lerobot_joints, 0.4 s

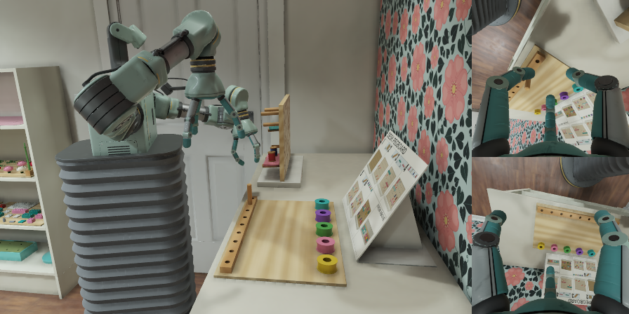R joints 143 77 -106 118 -128 156 104, 304 -411 351, 0 0 -100, 57 82 0, 142, tips 0 -82 147, 71 41 147, -71 41 147. L joints 71 21 -63 116 116 -126 3, 456 15 160, 18 -23 -96, 62 78 -7, 58, tips 0 37 146, 32 -18 147, -32 -18 146. Torso joints 398. Base. Camera 313 -1289 530, 6 96 -26, 100 -8 -5
{"right_j1.pos": 143.4, "right_j2.pos": 77.2, "right_j3.pos": -106.0, "right_j4.pos": 118.2, "right_j5.pos": -128.1, "right_j6.pos": 156.0, "right_j7.pos": 103.8, "right_grip.pos": 100, "right_thumb_x.pos": 0.0, "right_thumb_y.pos": -81.9, "right_thumb_z.pos": 146.7, "right_index_x.pos": 70.7, "right_index_y.pos": 40.8, "right_index_z.pos": 146.7, "right_middle_x.pos": -70.7, "right_middle_y.pos": 40.8, "right_middle_z.pos": 146.7, "left_j1.pos": 71.5, "left_j2.pos": 21.1, "left_j3.pos": -63.1, "left_j4.pos": 116.4, "left_j5.pos": 116.4, "left_j6.pos": -126.5, "left_j7.pos": 3.0, "left_grip.pos": 41, "left_thumb_x.pos": 0.0, "left_thumb_y.pos": 37.2, "left_thumb_z.pos": 146.4, "left_index_x.pos": 31.9, "left_index_y.pos": -18.3, "left_index_z.pos": 146.7, "left_middle_x.pos": -31.7, "left_middle_y.pos": -18.1, "left_middle_z.pos": 146.4, "t1.pos": 397.8, "forward.pos": 0.0, "left.pos": 0.0, "turn_left.pos": 0.0}

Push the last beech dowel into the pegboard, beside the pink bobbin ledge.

{"right_j1.pos": 143.3, "right_j2.pos": 77.1, "right_j3.pos": -105.7, "right_j4.pos": 118.3, "right_j5.pos": -128.0, "right_j6.pos": 156.1, "right_j7.pos": 104.1, "right_grip.pos": 100, "right_thumb_x.pos": 0.0, "right_thumb_y.pos": -81.8, "right_thumb_z.pos": 146.7, "right_index_x.pos": 70.7, "right_index_y.pos": 40.8, "right_index_z.pos": 146.8, "right_middle_x.pos": -70.7, "right_middle_y.pos": 40.8, "right_middle_z.pos": 146.8, "left_j1.pos": 77.2, "left_j2.pos": 1.1, "left_j3.pos": -74.4, "left_j4.pos": 94.0, "left_j5.pos": 125.0, "left_j6.pos": -131.4, "left_j7.pos": 0.2, "left_grip.pos": 41, "left_thumb_x.pos": 0.0, "left_thumb_y.pos": 37.3, "left_thumb_z.pos": 146.3, "left_index_x.pos": 32.0, "left_index_y.pos": -18.3, "left_index_z.pos": 146.7, "left_middle_x.pos": -31.7, "left_middle_y.pos": -18.2, "left_middle_z.pos": 146.4, "t1.pos": 397.5, "forward.pos": 0.0, "left.pos": -0.1, "turn_left.pos": 0.0}
